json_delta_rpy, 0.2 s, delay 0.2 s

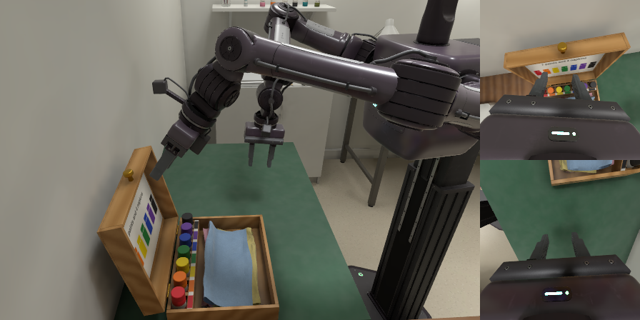R 452 -103 172, 9 -1 -100, 98 -19 9, 46. L 730 126 324, 56 -10 -82, -35 -93 -13, 49. Base. Camera 702 734 681, -19 -85 -50, -98 22 1

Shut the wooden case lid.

{"right": {"position": {"x": 0.0, "y": -0.3, "z": 0.0}}, "left": {"position": {"x": 18.7, "y": -8.8, "z": 0.2}, "rotation": {"roll": -3.1, "pitch": -0.6, "yaw": 4.1}}}
